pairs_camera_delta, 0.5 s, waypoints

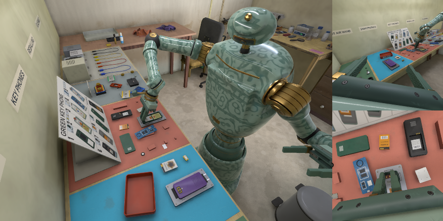R -127 36 915, -37 80 47, -44 -60 67, 16. L 414 155 526, -100 2 9, 8 -31 95, 110. Base. Camera 675, 0 -75 -66

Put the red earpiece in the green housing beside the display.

R: position x=-4 y=+4 z=+6 rotation rx=+0.0 ry=-0.1 rz=+0.2 grip=-2 | L: position x=+0 y=+0 z=+0 | base forward=+0 left=+0 turn_left=+0.0
